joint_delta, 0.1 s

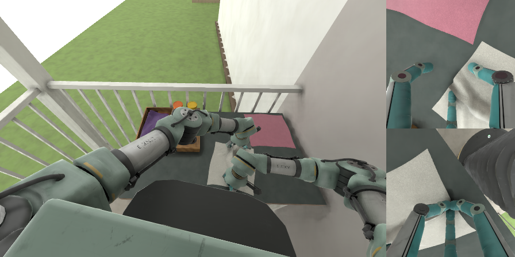R joints 56 32 -98 115 -156 96 120, 337 -115 16, -2 0 -100, -48 88 1, 0, tips 0 -8 144, 5 2 143, -8 4 144. L joints 69 -14 -111 45 -130 61 -62, 577 -138 27, 34 -10 -94, -48 -87 -8, 76, tips 0 47 147, 40 -23 147, -41 -19 146. Torso joints 456. Base. Head 12 52. Camera 96 15 707, 61 12 -78, 20 -98 0

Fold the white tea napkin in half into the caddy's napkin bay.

R500500500499501499499500t500508496i490495494m512494493 L495499502496498492504499t500500500i500500500m502499501 B500500500 E501500
